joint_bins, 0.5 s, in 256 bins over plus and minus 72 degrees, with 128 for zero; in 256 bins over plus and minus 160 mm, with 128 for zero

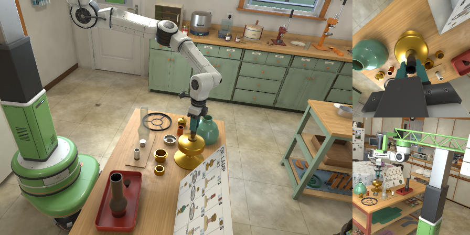R joints -9 83 111 59 -95 -68 -26, 875 -229 211, 1 0 -100, -41 -91 0, 26. Torso joints 609. Base. Camera 782 -1097 840, 0 83 -56, 99 6 9

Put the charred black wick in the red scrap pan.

126 138 125 142 125 122 118 56 127 128 128 128
